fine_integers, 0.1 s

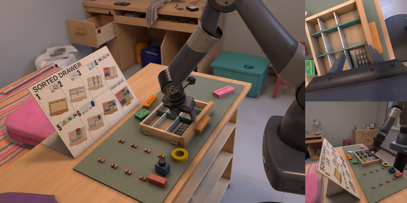R 459 -130 71, -13 -42 -90, -96 29 0, 66. Base. Camera 284 801 741, 26 -81 -53, -96 -26 -7
45933,-13023,7117,16323,-22079,3762,6633,0,0,0

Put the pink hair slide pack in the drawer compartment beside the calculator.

45939,-13050,7332,16326,-22077,3763,6633,-15,4,0
